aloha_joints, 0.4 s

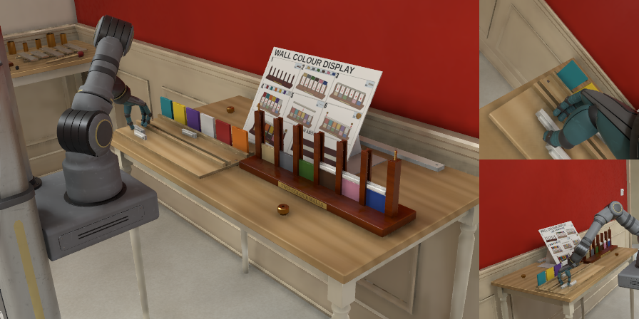R joints -29 41 37 97 -77 53 105, 393 382 816, 0 0 -100, 100 4 0, 29, tips 13 19 105, 18 60 106, 4 60 105. Torso joints 469. Base. Camera -429 -1205 1461, 56 72 -41, 78 -63 -5
[-0.498, 0.714, 0.654, 1.698, -1.346, 0.923, 1.839, 0.35, 0.013, 0.019, 0.105, 0.018, 0.060, 0.106, 0.004, 0.060, 0.105, 0.469, 0.000, 0.000, 0.000]

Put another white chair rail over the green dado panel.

[-0.524, 0.736, 0.635, 1.680, -1.339, 0.960, 1.904, 0.32, 0.013, 0.020, 0.105, 0.018, 0.058, 0.106, 0.004, 0.059, 0.105, 0.469, 0.000, 0.000, 0.000]
